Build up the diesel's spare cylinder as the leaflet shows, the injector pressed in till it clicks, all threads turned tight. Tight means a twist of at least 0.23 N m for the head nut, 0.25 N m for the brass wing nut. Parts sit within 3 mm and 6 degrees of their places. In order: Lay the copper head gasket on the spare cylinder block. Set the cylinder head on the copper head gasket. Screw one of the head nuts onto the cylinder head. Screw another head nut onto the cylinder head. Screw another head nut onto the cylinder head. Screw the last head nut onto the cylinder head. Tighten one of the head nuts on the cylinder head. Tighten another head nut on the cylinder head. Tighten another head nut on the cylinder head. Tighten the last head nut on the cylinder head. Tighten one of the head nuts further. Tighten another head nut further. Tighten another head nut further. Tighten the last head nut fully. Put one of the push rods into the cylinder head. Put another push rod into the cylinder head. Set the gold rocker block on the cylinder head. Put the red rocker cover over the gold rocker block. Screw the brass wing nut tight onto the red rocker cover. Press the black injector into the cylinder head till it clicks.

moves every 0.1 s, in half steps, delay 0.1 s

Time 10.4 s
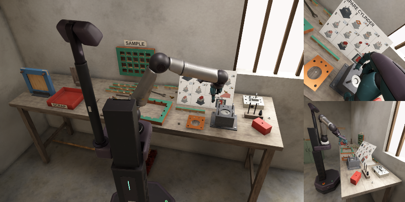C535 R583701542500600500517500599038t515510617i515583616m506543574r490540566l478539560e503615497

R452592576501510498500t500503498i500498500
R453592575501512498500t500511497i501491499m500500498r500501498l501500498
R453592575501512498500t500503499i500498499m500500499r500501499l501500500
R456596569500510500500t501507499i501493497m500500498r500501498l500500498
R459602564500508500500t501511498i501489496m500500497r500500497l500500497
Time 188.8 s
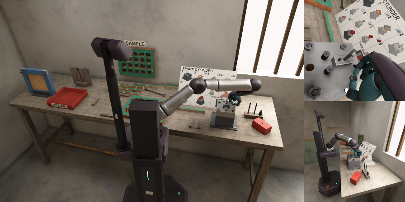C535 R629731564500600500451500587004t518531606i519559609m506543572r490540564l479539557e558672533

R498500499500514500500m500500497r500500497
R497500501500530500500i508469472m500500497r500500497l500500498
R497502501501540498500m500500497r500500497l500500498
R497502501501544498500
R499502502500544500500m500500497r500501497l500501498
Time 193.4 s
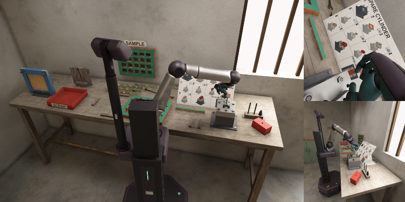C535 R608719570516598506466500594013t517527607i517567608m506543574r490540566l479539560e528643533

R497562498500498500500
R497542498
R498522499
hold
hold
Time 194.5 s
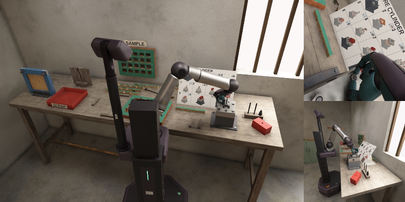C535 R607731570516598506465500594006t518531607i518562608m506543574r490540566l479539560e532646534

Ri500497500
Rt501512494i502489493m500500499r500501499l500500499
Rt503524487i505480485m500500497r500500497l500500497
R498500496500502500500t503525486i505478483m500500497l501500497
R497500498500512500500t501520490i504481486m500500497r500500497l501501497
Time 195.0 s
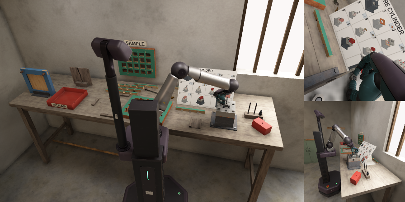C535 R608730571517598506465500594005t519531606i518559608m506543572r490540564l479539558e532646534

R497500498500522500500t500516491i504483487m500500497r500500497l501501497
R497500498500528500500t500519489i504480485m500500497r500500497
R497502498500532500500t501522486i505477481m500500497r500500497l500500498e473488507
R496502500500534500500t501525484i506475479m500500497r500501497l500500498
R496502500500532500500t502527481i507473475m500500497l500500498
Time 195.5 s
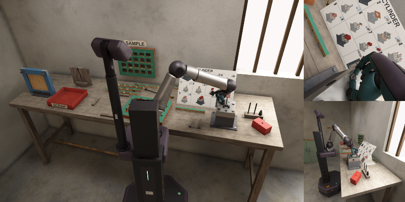C535 R608730570517598503481500598004t520532606i518560609m506543567r490540559l479540554e528644534

R496502500500522500500t502528480i507472474m500500497r500501498l500501498
Rm500501498
Rr499501499l500501499
hold
hold
R496502502500516500500i507470473m500501499r500501499l500501500
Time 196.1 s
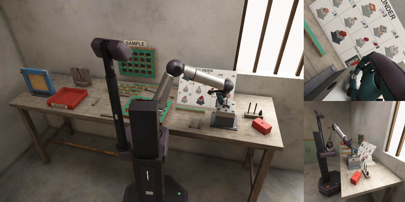C535 R608730570518598501492500600004t519534606i518561609m506544563r490542557l478541551e525642535

R496502502500528500500
R496502502500540500500
R496502502500542500500
R498502503500544500500
R499502502500542500500
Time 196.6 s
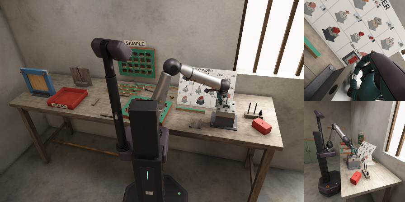C535 R608730570517598498514500599005t517534607i519561609m506545563r490542556l478542551e521640535

R501502503500542500500
R501502503500540500500
R501502503501530498500
R501502503501518498500
hold
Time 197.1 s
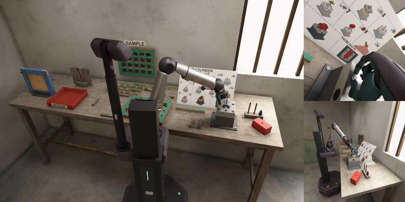C535 R607730569516598493539500592005t515534607i519562609m506545563r490542556l478542551e515638536

hold
hold
R501502503500490500500t504516492i503481489
R501500503500478500500t499500500i500499500
R501500503500472500500t500498500i500502500
R501500503500472500500t500496500i500505500
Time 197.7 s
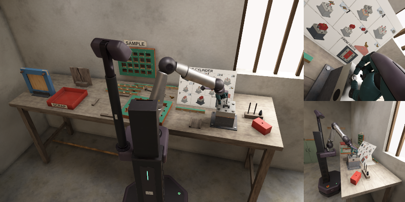C535 R607730570517598494536500593005t514533607i518561609m506545563r490542556l478542551e515638536

R500500500500478500500t501494501i500507500m500499503r500499502l500499501
R500496500500486500500t502494500i499504499m500499506r500497503l501498505
R498482499500492500500t502497499r500499506l500499503
R498464499500492500500t502500499m500500506r500499504l501498503
R497458498500478500500m500500505l501498503
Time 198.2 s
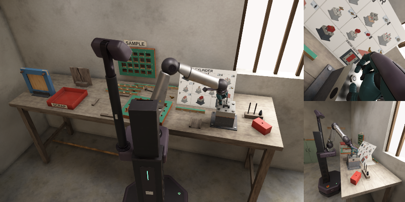C535 R608730570517598496521500598015t516525607i518567608m506544568r490540560l478540555e518639535

R497466498500462500500t501501500m500499505r500500502
R499494497500454500500i500499500r500500502
R499522497502458501500r500500502l500500502
R498536499502472501500r500500502
R498536499r500500502
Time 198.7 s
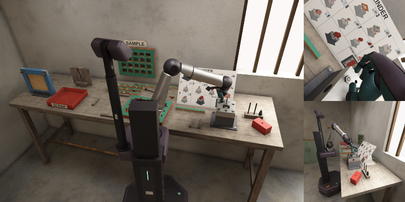C535 R608726570518598500497500600013t517527607i517567608m506543574r490540564l479538558e522640534

R497522501l500501501
hold
hold
hold
R499498497
R499496495
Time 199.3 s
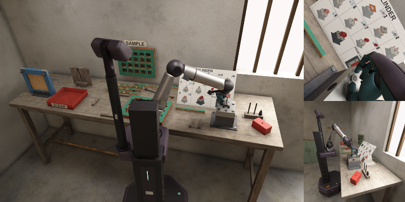C535 R607731570517598502492500600013t517527607i518567608m506543574r490540566l478539560e525642534

hold
hold
R499498497
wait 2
Rt500505500i500495500
hold
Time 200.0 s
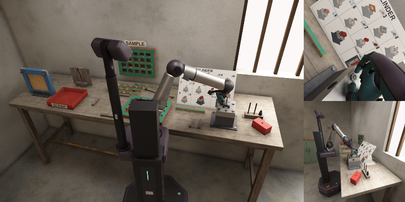C535 R608730570517598502492500600013t517527607i518566608m506543574r490540566l478539560e525642534

Ri500495500
Rt500502500i500495500
Rt500502500i500499500
Rt500502500
Rt501504497i501494497
Rt502516490i504481489m500500498r500501498l501500498
Rt504526481i507473479m500500497r500500497
Rt504530478i507471475m500500497r500500497l501500497
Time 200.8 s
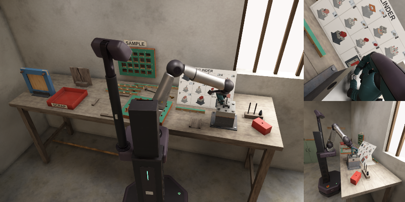C535 R608730570517598502492500600004t518533606i518561608m506543574r490540565l479539559e525642534

R497500498500508500500t505531477i508470475m500500497r500500497
R498500499500522500500i508469474m500500497r500500497l501500497e482492508
R498502499500534500500m500500497r500500497
R498502499500542500500m500500497r500500497l500500498
R498502499500544500500m500500497r500501497l500500498
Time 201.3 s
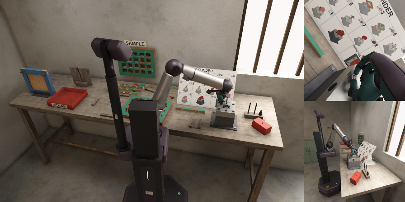C535 R607730570517598500501500600003t516534607i518562608m506543568r490540560l480539555e523641535

R499502497500544500500
R501502498500546500500m500500497l500501498
R501502498500546500500m500501498r499501498
R501502498500538500500
R501502498501524498500
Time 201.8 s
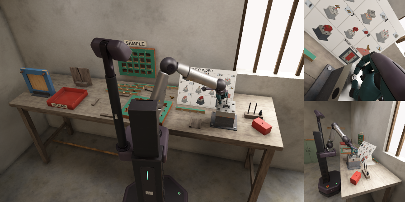C535 R607730569516599495532500595003t514534607i518562608m506544564r490541557l479540552e516638536

Rt510529476m500501499r500502499l500501499
hold
R504502498500504500500
hold
hold
R502502497500514500500
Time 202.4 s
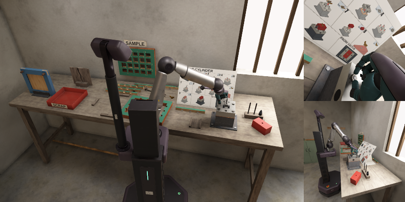C535 R607730569516598493541500591004t513534607i519562608m506545563r490543556l478541551e514637536

R502502497500522500500
R502502497500530500500
R502502497500530500500t511530475l500501500
R502502497500524500500
hold
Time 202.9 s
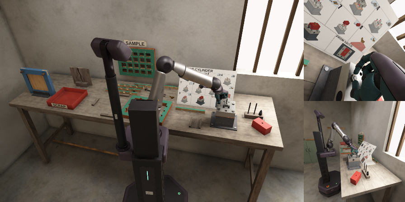C535 R607730569515598491554500584004t512534607i519562608m506545563r490543556l478542551e511637537

hold
hold
hold
R505502496501492498500t511525483i505474482
R505502496501480498500t504509495i501490495
R503502495500474500500t500499500i500501500
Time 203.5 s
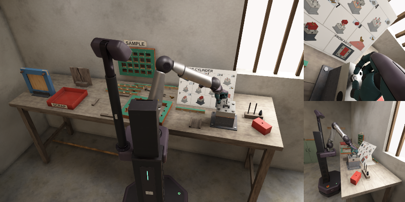C535 R607730570515598491554500584004t512534607i519562608m506545563r490543556l478542551e511637537

R502502497500474500500t499497500i500504500
R502500497500480500500t499495500i500506500
R500496500502486501500t502493500i499506500m500499505r500498504l501498503
R499482497t504495500i499502500m500499506r500499504l501497505
R499466497500494500500t504498500m500500506r500498507l500499503
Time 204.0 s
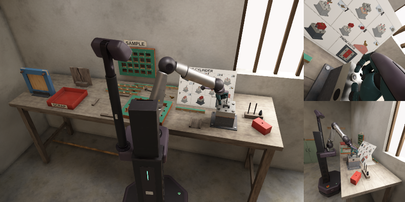C535 R607730569516598493540500592013t513528607i518568608m506544566r490542558l478541553e514638536

R494454490501482498500t503500500m500500506r500499504l500499505
R491452480500468500500m500499505r500501503
R490462471500450500500r500500502l501499504
R488474465500438500500m500500502r500499503
R486484461500430500500e540514491
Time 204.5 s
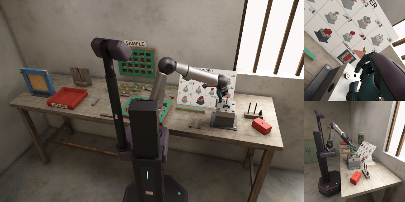C535 R606722566517598496520500598013t517527607i518568608m506543573r490541564l479539559e514637532

R485488459500430500500t501500500
R485490459500428500500
R487490460500428500500
R487490460502428501500
R487494460500430500500
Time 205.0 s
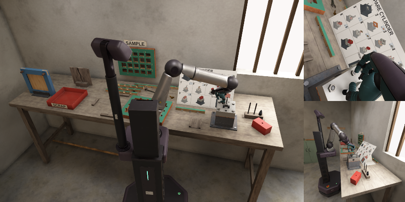C535 R604719558517598506468500595013t517527607i518568608m506544574r490540566l479539560e523640530

R487506460500432500500
R488524462499436502500
R490544473499452502500
R493558484499472502500
R496554495
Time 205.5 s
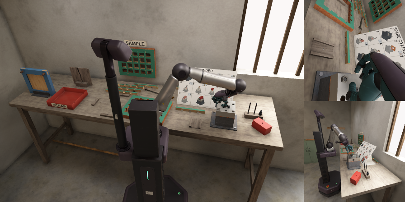C535 R601724551513598513430500571013t517527607i518568608m506544574r490540566l479539560e533645529

R498542496
R498522499
hold
hold
hold
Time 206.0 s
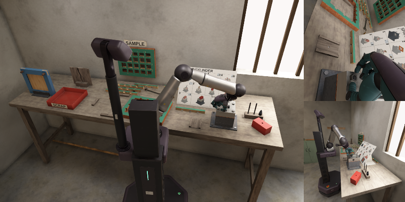C535 R601731551512598513428500569013t517527607i518568608m506544574r490540566l479539560e536647529

Rt500505500i500494500
hold
Ri500494499
Rt500499499i501494499
Rt500497500i501495500
Rt500503498i501495498
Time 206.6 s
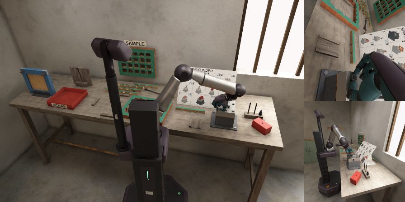C535 R601731551512598513428500569006t517530607i518560608m506544574r490540566l479539560e536647529

Rt502517491i503484489m500500497r500500498l500501498
R499500497t504528483i506476480r500500497l501500497
R499500497500502500500t504530479i506473476m500500497r500500497l501500497
R498500496500514500500t505532477i507471474m500500497r500500497l501500497
R498502499500528500500i507470474m500500497r500500497
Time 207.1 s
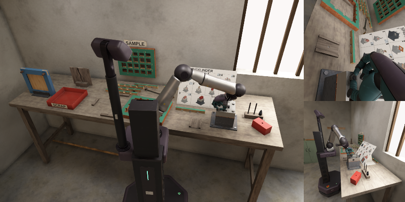C535 R601730551512598512428500570004t517532606i519560608m506544571r490540563l479539557e536647529

R498502499500538500500i507469473m500500497r500500497l500500498
R498502499500542500500m500500497r500500497l500500498
R498502499500542500500e473482502
R498502499501542498500m500500497r500501498l500501498
R498502499501542498500
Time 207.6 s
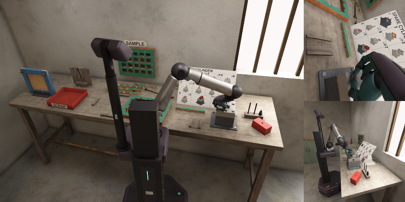C535 R601730550515599509449500586003t516534607i519561608m506544566r491540559l479539553e531644529

R500502500500542500500
R499502502500530500500i507468473m500501498r499501499l500501499
hold
hold
Rr500501499l500501499
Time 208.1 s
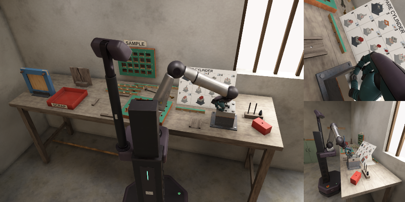C535 R601730550517598505468500595004t515534607i519561609m506545563r490541557l478541552e526641529

hold
hold
R499502502500516500500
R499502502500530500500
R500502500502542501500
R500502500502544501500
